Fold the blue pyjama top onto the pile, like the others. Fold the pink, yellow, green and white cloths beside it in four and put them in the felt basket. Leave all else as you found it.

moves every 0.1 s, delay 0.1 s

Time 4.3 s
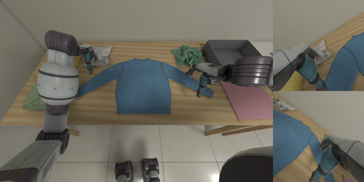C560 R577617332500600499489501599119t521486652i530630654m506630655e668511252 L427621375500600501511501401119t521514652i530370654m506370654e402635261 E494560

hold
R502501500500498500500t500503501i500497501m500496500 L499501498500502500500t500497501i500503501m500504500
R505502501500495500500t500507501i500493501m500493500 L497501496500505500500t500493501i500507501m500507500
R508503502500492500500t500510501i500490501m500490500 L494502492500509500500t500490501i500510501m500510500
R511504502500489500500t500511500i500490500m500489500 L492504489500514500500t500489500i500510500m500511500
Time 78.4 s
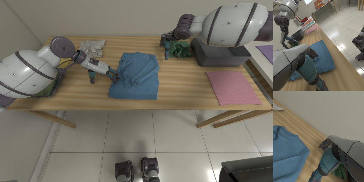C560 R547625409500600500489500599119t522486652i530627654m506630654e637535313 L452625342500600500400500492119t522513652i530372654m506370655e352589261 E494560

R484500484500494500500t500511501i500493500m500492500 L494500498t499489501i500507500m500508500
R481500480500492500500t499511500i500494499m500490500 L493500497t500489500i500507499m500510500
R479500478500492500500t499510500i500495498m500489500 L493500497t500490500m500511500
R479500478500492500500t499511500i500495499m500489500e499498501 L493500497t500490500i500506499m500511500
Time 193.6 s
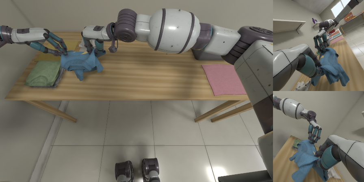C560 R440592365459590515415456531001t520543654i534563655m507566656e598561334 L402592363540590518418544463000t520454654i529434656m506434656e340579240 E494560

hold
hold
hold
hold
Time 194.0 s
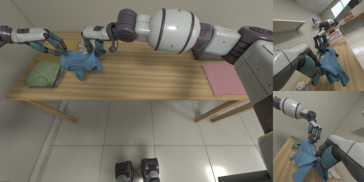C560 R440592365459590515415456531001t520543654i534563655m507566656e598561334 L402592363540590518418544463000t520454654i529434656m506434656e340579240 E494560

hold
hold
hold
hold
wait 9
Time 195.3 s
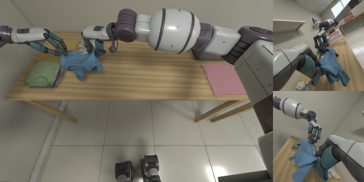C560 R440592365459590515415456531001t520543654i534563655m507566656e598561334 L402592363540590518418544463000t520454654i529434656m506434656e340579240 E494560

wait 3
B501503500
B502508500
B503514500
B504520500
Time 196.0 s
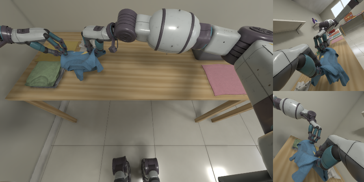C560 R440591365459590515416456531001t520543654i534563655m507566656e598561335 L402591363540590518418544463000t520454654i529434656m506434656e339579240 E494560

B505524500
B505528500
B506532500
B507534499
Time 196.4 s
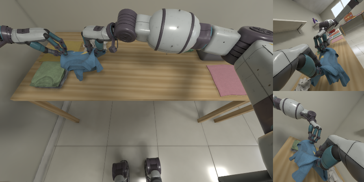C560 R440592365459590515415456531001t520543654i534563655m507566656e598561334 L402592363540590518418544463000t520454654i529434656m506434656e340579240 E494560

B507536499
R499500500 L499500500 B507537500
B507537500
B507536500
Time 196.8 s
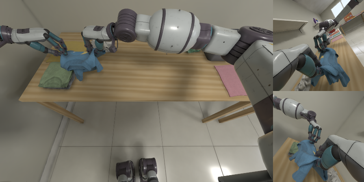C560 R440592365459590515415456531001t520543654i534563655m507566656e598561334 L402592363540590518418544463000t520454654i529434656m506434656e340579240 E494560

B507534500
B506532500
B505529500
B505525500
